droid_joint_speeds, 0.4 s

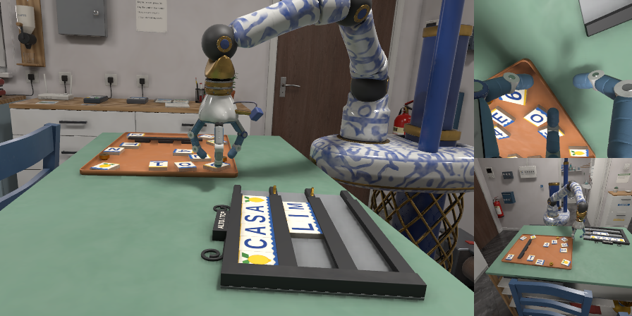R joints -55 52 -42 75 30 68 -16, 535 271 55, -2 -10 -99, 88 47 -7, 57, tips 0 -36 138, 32 19 139, -32 19 139. Torso joints 545. Base. Camera 593 1081 259, -12 -96 -24, -99 12 4

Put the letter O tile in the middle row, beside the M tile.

[0.17, 0.33, -0.43, -0.23, 0.08, 0.04, 1.17, 0.59, 0.000, 0.000, 0.000, 0.000, 0.000, 0.000, 0.000, 0.000, 0.000, 0.000, 0.000, 0.000, 0.000]
